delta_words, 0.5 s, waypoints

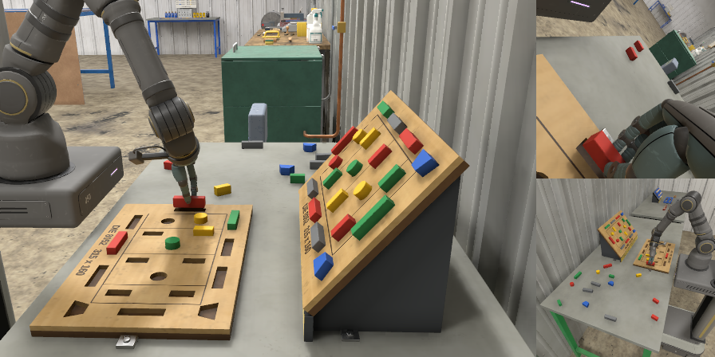R -167 383 956, 9 100 4, -4 -4 100, 10, tips 13 25 104, 18 48 105, 3 47 105. Base. Camera 433, 0 34 94, 100 1 0

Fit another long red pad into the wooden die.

R down 9 near 1 tipaway 1 ccw 1 close 10t501515495i499491496m501493496 B500500500
